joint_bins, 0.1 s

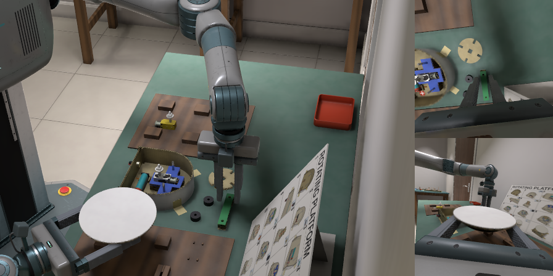R joints 57 59 -76 90 0 43 -112, 657 -204 97, 31 95 0, 95 -31 0, 114. L joints 89 9 -94 57 -88 85 -16, 755 46 30, 0 -1 -100, 90 44 0, 29. Torso joints 615. Base. Camera 1410 -852 1093, -48 61 -63, 79 61 -2

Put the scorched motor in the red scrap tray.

127 128 128 127 129 129 128 222 132 132 129 138 129 128 166 57 128 128 128 128
